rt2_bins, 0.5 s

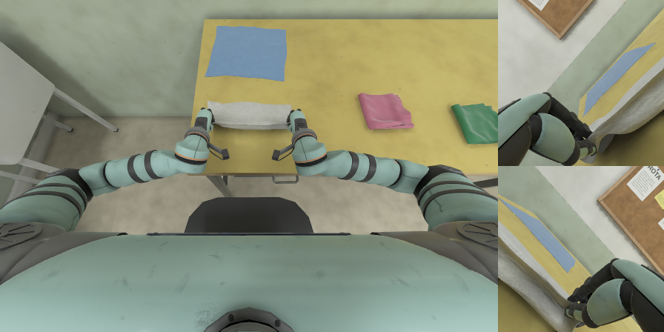R 443 -138 843, 50 0 -87, 87 -1 50, 0, tips 14 32 105, 18 43 106, 3 41 105. L 446 125 845, 50 0 -87, -87 1 -50, 0, tips 11 -29 104, 18 -40 105, 3 -41 105. Base. Head 0 63. Camera 125 0 1325, 32 0 -95, 0 -100 0

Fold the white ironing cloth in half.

0 113 128 117 126 113 128 255 128 128 128 128 128 128 128 128 128 112 127 117 128 113 128 255 128 128 128 128 128 128 128 128 128 128 128 128 128 128
